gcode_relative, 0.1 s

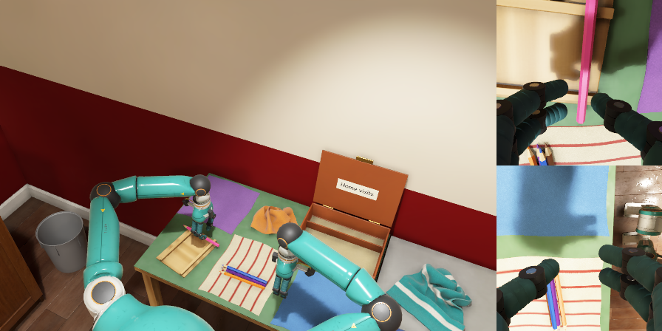R 410 -181 159, 0 0 -100, -100 0 0, 34, tips 0 -26 145, 12 25 147, -12 25 147. L 550 184 73, 1 -1 -100, 99 -15 1, 20, tips 0 19 145, 12 -18 147, -12 -18 147. Base. Camera -341 -406 1336, 68 32 -66, 43 -90 0

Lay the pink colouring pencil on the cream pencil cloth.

T1 G91 G1 X0.0 Y0.0 Z0.0 A0.0 B0.0 C0.0 S34.4
T2 G91 G1 X1.8 Y5.5 Z-10.9 A-0.2 B0.2 C-0.5 S19.5
